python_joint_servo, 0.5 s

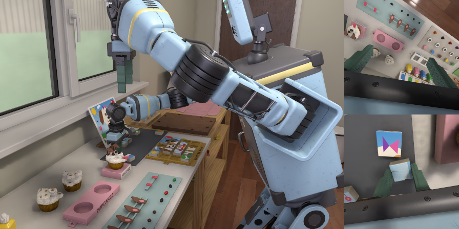R joints 90 22 -73 58 69 -87 47, 619 -208 20, 0 -1 -100, 23 97 -1, 38. L joints 138 32 -82 78 109 -115 52, 504 203 437, 0 0 -100, 0 100 0, 110. Torso joints 453. Base. Camera 365 1017 605, 1 -95 -30, -100 -1 2
right.servo_j([1.565, 0.387, -1.278, 1.008, 1.198, -1.516, 0.818])
right.gripper.move(0.038)
left.servo_j([2.400, 0.550, -1.429, 1.354, 1.904, -2.015, 0.910])
left.gripper.move(0.110)
torso.move(0.453)
base.move(0.000, 0.000, 0.000)

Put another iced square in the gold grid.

right.servo_j([1.587, 0.402, -1.265, 1.043, 1.206, -1.554, 0.823])
right.gripper.move(0.035)
left.servo_j([2.400, 0.550, -1.429, 1.355, 1.904, -2.015, 0.910])
